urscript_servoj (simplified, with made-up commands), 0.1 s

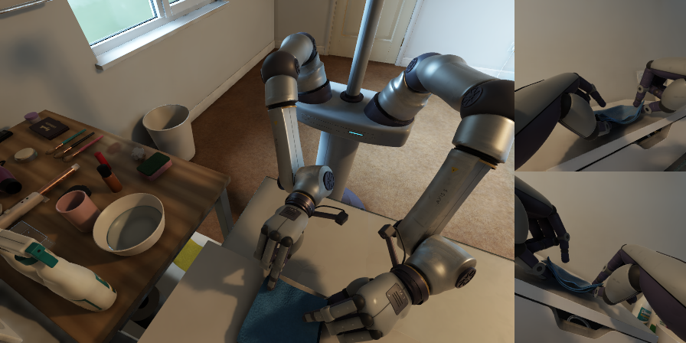R joints -20 78 73 -159 64 154, 774 97 871, 81 5 -58, 58 -6 81, 0, tips 14 40 137, 23 53 138, 6 33 81, -11 28 71. L joints 13 63 79 -58 -52 42, 779 195 867, 51 -65 -56, -72 3 -69, 11, tips 17 -28 137, 25 -76 138, 5 -34 92, -11 -30 87. Camera 924 191 1358, -56 -40 -73, -54 84 -5
right: servoj([-0.3448, 1.3606, 1.2696, -2.7670, 1.1121, 2.6834])
right: rq_move(255)
right: set_thumb([0.014, 0.040, 0.137])
right: set_index([0.023, 0.053, 0.138])
right: set_middle([0.006, 0.033, 0.081])
right: set_ring([-0.011, 0.028, 0.071])
left: servoj([0.2192, 1.0985, 1.3719, -1.0092, -0.9158, 0.7414])
left: rq_move(229)
left: set_thumb([0.017, -0.028, 0.137])
left: set_index([0.025, -0.076, 0.138])
left: set_middle([0.005, -0.034, 0.092])
left: set_ring([-0.011, -0.030, 0.087])

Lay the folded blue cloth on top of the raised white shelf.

right: set_thumb([0.020, 0.072, 0.124])
right: set_index([0.020, 0.023, 0.120])
right: set_middle([0.005, 0.032, 0.079])
right: set_ring([-0.011, 0.027, 0.071])
left: rq_move(227)
left: set_thumb([0.016, -0.027, 0.137])
left: set_index([0.024, -0.075, 0.138])
left: set_middle([0.005, -0.036, 0.099])
left: set_ring([-0.011, -0.031, 0.089])
